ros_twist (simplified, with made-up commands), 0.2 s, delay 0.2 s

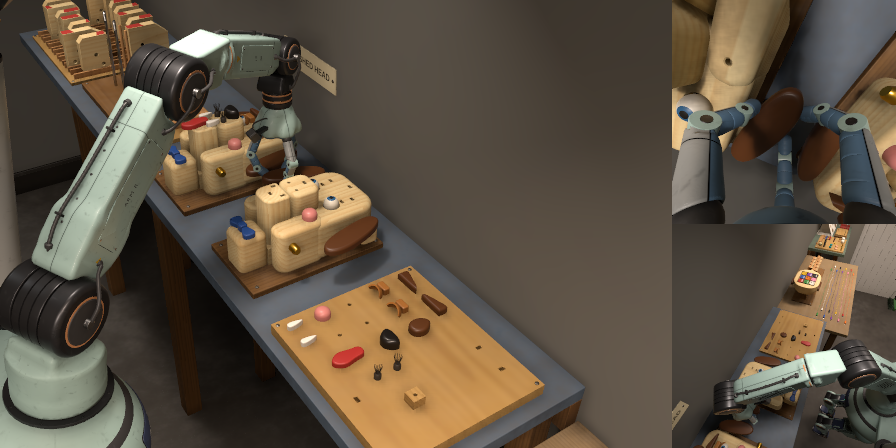R 461 350 83, -5 -10 -99, -12 99 -10, 46, tips 0 -38 147, 22 15 144, -24 15 145. Base. Camera -16 -933 957, 35 73 -59, 91 -42 2

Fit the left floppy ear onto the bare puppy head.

twist: {linear: {x: 0.005, y: 0.002, z: -0.006}, angular: {x: 0.00, y: 0.00, z: 0.00}}
gripper: {position: 0.031}
thumb: {thumb_x: 0.000, thumb_y: 0.000, thumb_z: 0.000}
index: {index_x: 0.000, index_y: 0.000, index_z: 0.000}
middle: {middle_x: 0.000, middle_y: 0.000, middle_z: 0.000}
cmd_vel: {linear: {x: 0.000, y: 0.000}, angular: {z: 0.00}}
